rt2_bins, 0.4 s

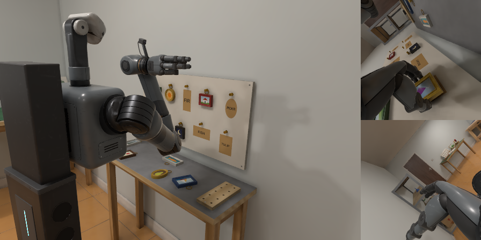R 289 -258 571, 63 -78 0, -78 -63 0, 96, tips 17 -10 123, 29 104 124, 6 104 124, -13 40 66. L 724 298 190, 98 -20 -3, 20 98 -1, 54, tips 17 -9 124, 27 -80 125, 6 -80 124, -14 -43 57. Base. Camera -431 -726 596, 80 54 -26, 56 -83 2

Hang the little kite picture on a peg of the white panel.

0 128 128 128 128 128 128 0 128 128 128 128 128 128 128 128 128 128 128 128 136 126 123 128 128 128 150 127 139 130 128 123 129 128 123 130 128 128 128 128 128 128
